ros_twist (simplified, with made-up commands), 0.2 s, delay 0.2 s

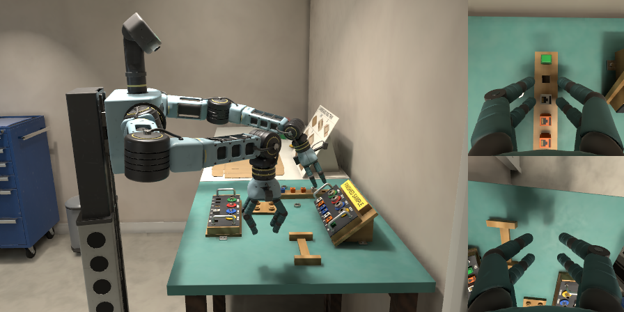R 364 -390 111, 0 0 -100, -99 11 0, 38, tips 18 -27 131, 19 27 131, -19 26 131, -19 -26 131. L 694 46 67, 42 -9 -91, -21 -98 0, 32, tips 19 24 131, 19 -24 131, -19 -24 131, -19 24 131. Base. Camera 115 -1324 561, 18 95 -26, 98 -19 -3

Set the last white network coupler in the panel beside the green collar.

right_twist: {linear: {x: 0.000, y: 0.000, z: 0.000}, angular: {x: 0.00, y: 0.00, z: 0.00}}
right_gripper: {position: 0.038}
right_thumb: {thumb_x: 0.000, thumb_y: 0.000, thumb_z: 0.000}
right_index: {index_x: 0.000, index_y: 0.000, index_z: 0.000}
right_middle: {middle_x: 0.000, middle_y: 0.000, middle_z: 0.000}
right_ring: {ring_x: 0.000, ring_y: 0.000, ring_z: 0.000}
left_twist: {linear: {x: 0.000, y: 0.003, z: -0.050}, angular: {x: 0.00, y: 0.00, z: 0.00}}
left_gripper: {position: 0.032}
left_thumb: {thumb_x: 0.000, thumb_y: 0.000, thumb_z: 0.000}
left_index: {index_x: 0.000, index_y: 0.000, index_z: 0.000}
left_middle: {middle_x: 0.000, middle_y: 0.000, middle_z: 0.000}
left_ring: {ring_x: 0.000, ring_y: 0.000, ring_z: 0.000}
cmd_vel: {linear: {x: 0.000, y: 0.000}, angular: {z: 0.00}}
